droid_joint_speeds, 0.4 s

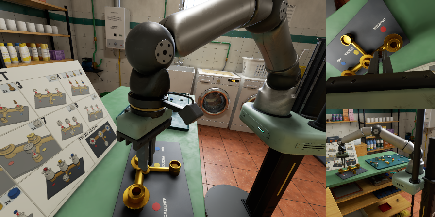R joints -34 56 3 58 -3 67 71, 591 396 975, -1 -1 -100, 56 83 -1, 7. Torso joints 573. Base. Camera 578 654 1210, -5 -92 -39, -100 2 8

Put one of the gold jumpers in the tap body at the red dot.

[-0.07, 0.27, 0.00, -0.46, -0.01, 0.18, 0.01, 1.00, 0.000, 0.000, 0.000, 0.000]
